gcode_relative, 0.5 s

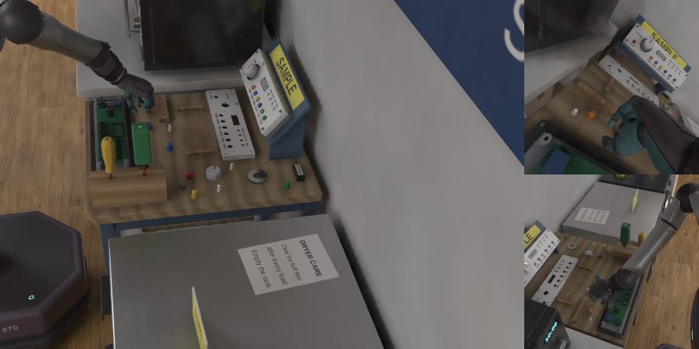R 497 -82 43, 0 0 -100, 100 -6 0, 9, tips 15 29 125, 16 63 125, 6 44 74, -10 40 66, -21 39 60. Base. Camera 345 -1742 1209, 24 72 -65, 96 -27 5

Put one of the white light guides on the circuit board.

G91 G1 X26.2 Y-21.8 Z6.4 A0.0 B0.0 C0.0 S8.7
